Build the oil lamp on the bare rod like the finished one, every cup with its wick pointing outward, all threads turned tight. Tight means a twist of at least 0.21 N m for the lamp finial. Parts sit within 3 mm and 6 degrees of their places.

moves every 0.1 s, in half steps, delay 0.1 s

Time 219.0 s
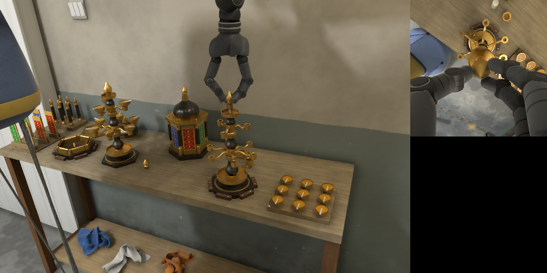C525 R511579485496600499599504514015t500481675i515522678m485515676e553445396

R498508501
R498510501
R497508499
hold
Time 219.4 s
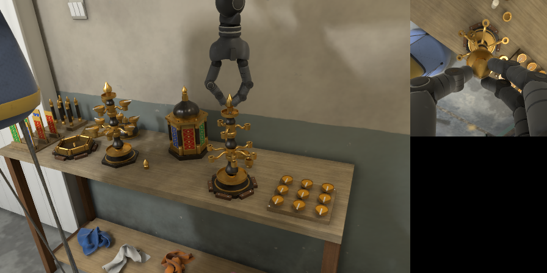C525 R511582485496600500599504514015t500481675i515522678m485515676e554446397

hold
hold
R496498501500526500500
R494498502500552500500e505516490
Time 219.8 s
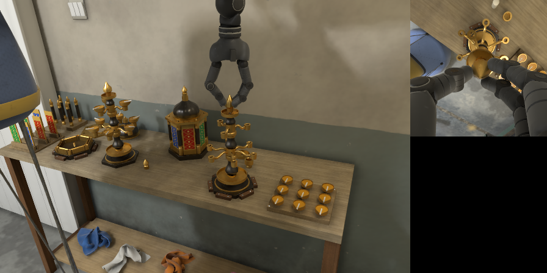C525 R511582485496600500599504512015t500481675i515522678m485515676e554447397

R495498504502574499500
R495498504502590499500e504520488
R495498504500596500500
R496498506500596500500
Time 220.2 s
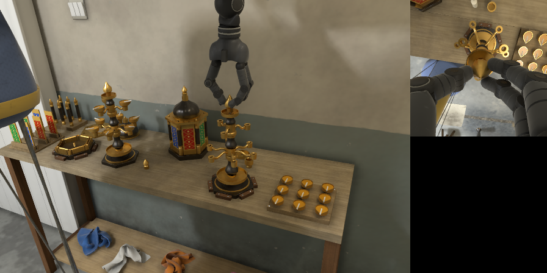C525 R511582485497600502590504457015t500481675i515522678m485515676e555450394

R496498506500596500500e503520495
R496498506502598499500
R497498505502598499500
R497498505500598500500e501516502
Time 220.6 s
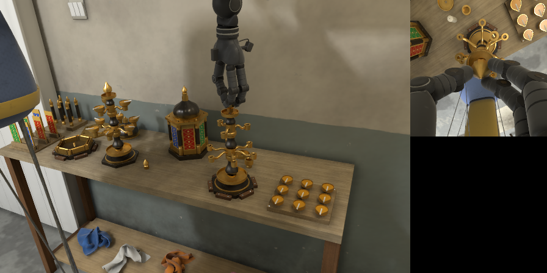C525 R510582486499600504540505409015t500481675i515522678m485515676e555454393

R497498505500596500500
R497498505500598500500
R499498504500598500500e501516502
R499498504500596500500
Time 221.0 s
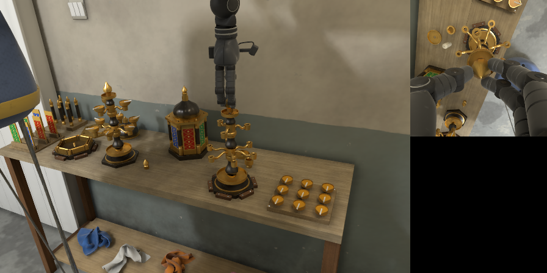C525 R511582487501600504471504404015t500481675i515522678m485515676e556457394

R501498504499596498500
R501498504499598498500e501514508
R501498502502598499500
R501498502502596499500e499512504
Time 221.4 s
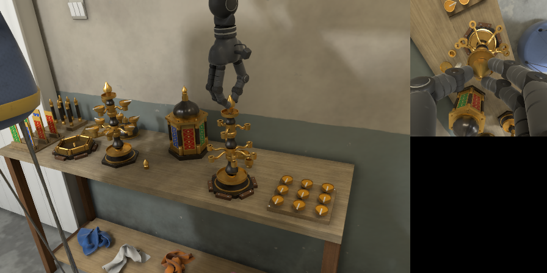C525 R512582487504600502416504446015t500481675i515522678m485515676e555459396

R500498500500596500500
R501498502500598500500
R500498500500600500500e501514502
R500498500500602500500
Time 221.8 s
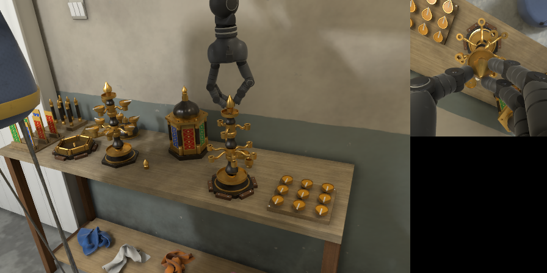C525 R512582487504600499401504514015t500481675i515522678m485515676e555462397

R499498498501602497500
R499498498501602497500e502520493
R499498498500602500500
R499498498500598500500
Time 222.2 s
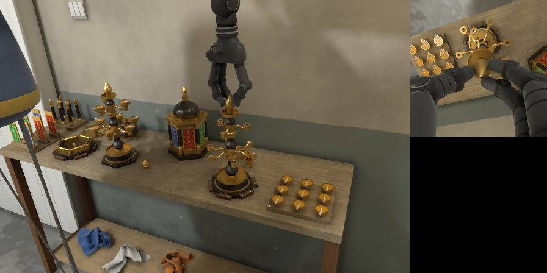C525 R513582486503600497436504577015t500481675i515522678m485515676e556465397

R497498499500598500500e501490496
R497498499502596499500e500474494
R495498497502596499500
R495496497500598500500e502512487
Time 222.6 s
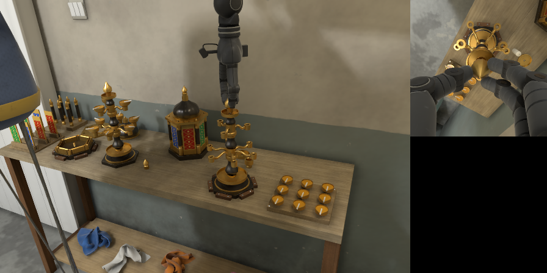C525 R512582485500600496502504600015t500481675i515522678m485514676e556464396

R495498497500598500500
R496498499502588499500e499482492
R496496499502568499500e496448501
R496496501502538499500e496456506
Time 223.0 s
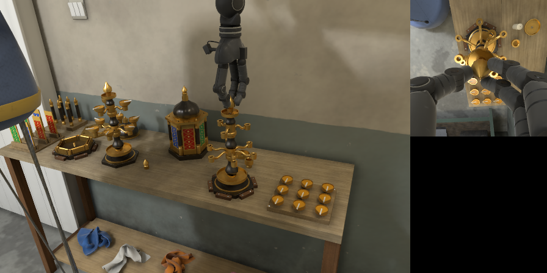C525 R512582485497600497563504578015t500481675i515522678m485514676e556463394

hold
hold
R498498501500500500500
Rt500515495i500485495m500491497
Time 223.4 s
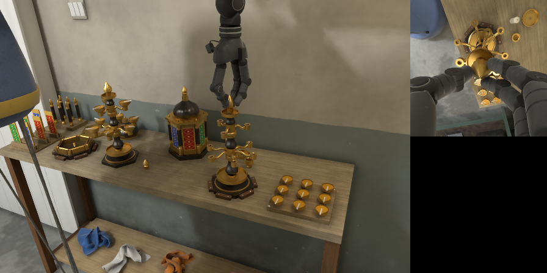C525 R512582485497600497571504570014t500481675i515522678m485514676e555458395

Rt500505499i500495499m500497499
Rt500499500i500501500m500501500
Rt500498500i500502500m500502500
Rt500497500i500503500m500504500
Ri500503500
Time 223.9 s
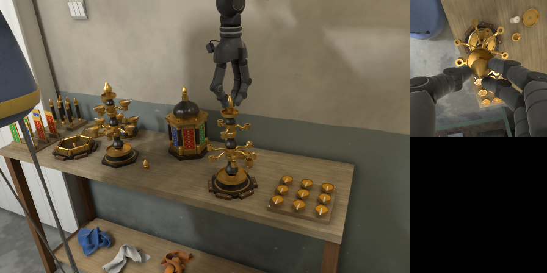C525 R512582485497600497571504570019t500478676i515524679m485516676e555457395

Rt500498499m500503500
hold
R496498499502496499500
R494502500503474497500t500500501m500503501
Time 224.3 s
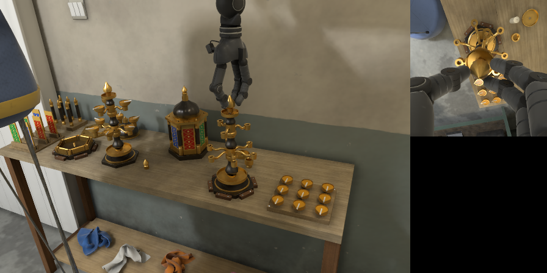C525 R512582485497600497571504570024t500476675i515526679m485519676e555458395

R492506503506448494500t500499501i500499499m500505501
R494504502505424496500t500498501m500505501e498492501
R496500499501410497500m500503501
R498496501500404500500m500502501e498484501
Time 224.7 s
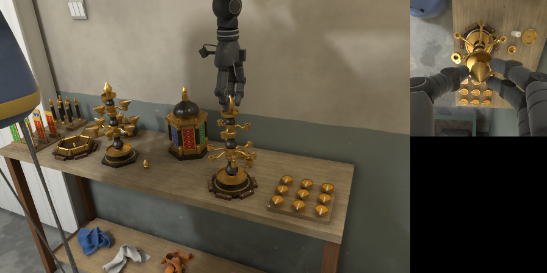C525 R512584485500600500535500594027t500474676i515525678m485523677e555457396

R498498501500400500500
R500498500500400500500e497484505
R500498500500400500500m500501500
R498496501500402500500
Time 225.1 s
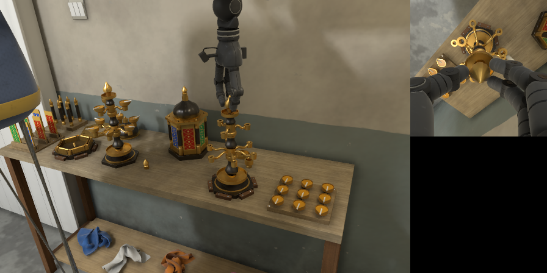C525 R512583485500600500464500593028t500474676i515525678m485525678e555453397

R497498499500400500500e496488506
R498496501499400498500
R499496503499400498500e495484510
R497498503500400500500e496480506
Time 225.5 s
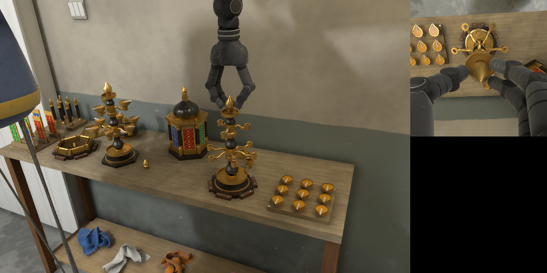C525 R512583486500600500411500545029t500474676i515525678m485526678e554449398

R497496503500400500500
R496496501500402500500
R496496501500402500500e494482508
R496498501500400500500
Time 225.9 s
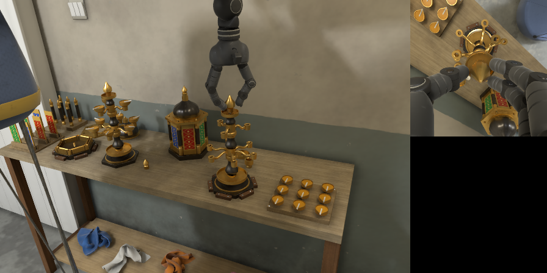C525 R512584486500600500403500474029t500474676i515525678m485526678e553445400

R496496501500400500500
R494498502500400500500e495484510
R494496502499402498500
R494496502499400498500e492476513
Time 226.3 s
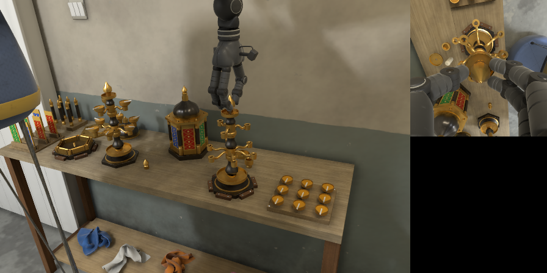C525 R512584486500600500445500416029t500474676i515525678m485526678e551441402

R494498500500400500500
R496496499500400500500e494482506
R496496499500398500500
R496498499500400500500e491478511
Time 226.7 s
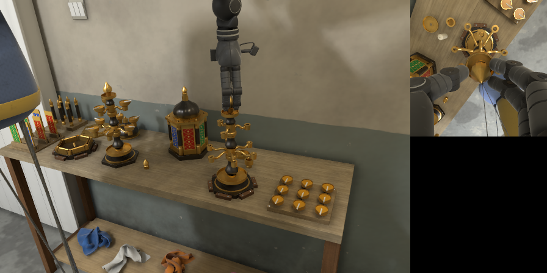C525 R512583487500600500516500401029t500474676i515525678m485526678e549436405

R495498497500400500500
R496496499500402500500
R493496498500400500500e491482511
R495498497500400500500
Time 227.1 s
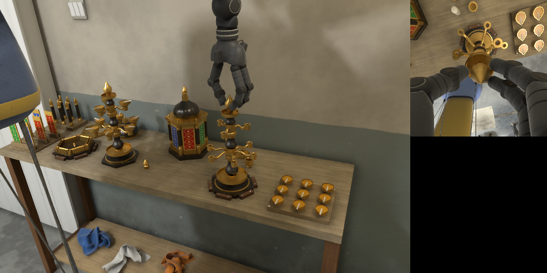C525 R511584486500600500578500437029t500474676i515525678m485526678e547431408

R497496499500402500500
R497498497500416500500e507516489
R497498497500434500500t500503500i500497500m500496500e522548471
R497498497500464500500i500496500e521546474
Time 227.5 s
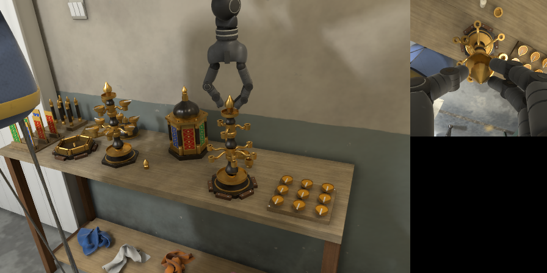C525 R511584486500600500600500498029t500474676i515525678m485525678e546428409

R498496501500488500500t500504500i500496500m500496500
Rt500504500i500496500m500495500
Rt500499500i500496500
Ri500496500m500501500
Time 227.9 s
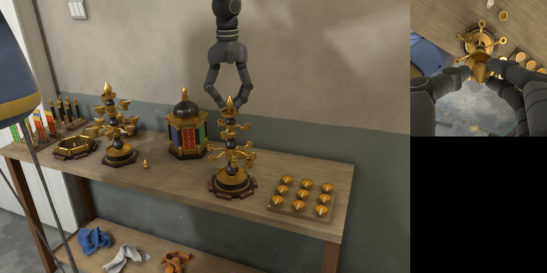C525 R511583486500600500600500509022t500477676i515521678m485522678e549433406

R497498499t500504499i500498499m500496499
Rt500514495i500491496m500489496
Rt500521492i500486494m500484494
Rt500516494i500489496m500487495
R496496499499504498500m500488496e506514494
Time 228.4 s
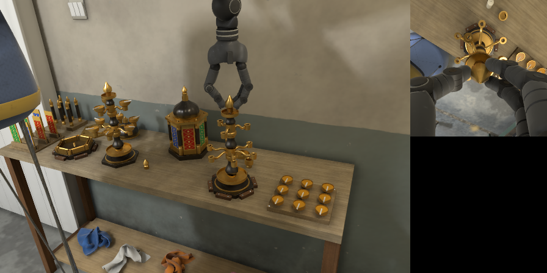C525 R511584486500600500600500509018t500478676i515519677m485520678e549434406

R498496501499524498500e516542480
R498496501500550500500
R498496501500576500500
R498498501500592500500t500517494i500488496m500486495
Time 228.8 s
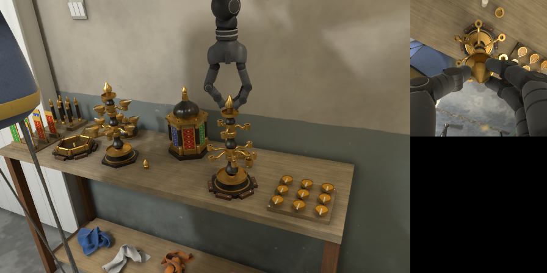C525 R511584486500600500600500491018t500479676i515519677m485520678e551439403

R498496501502600499500t500519492i500486495m500484494
R498496501502602499500t500521491i500484494m500482493e507526489
R498498501500602500500
R498498501500600500500i500485494e504520494
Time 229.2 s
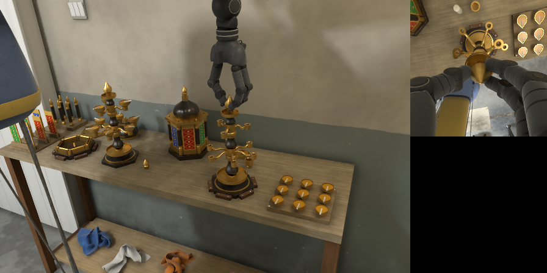C525 R511584486500600500570500428017t500479676i515518677m485520678e552444401

R498496501500600500500t500521491
R498496501500602500500
R498498501500602500500e506526492
R497498499500600500500
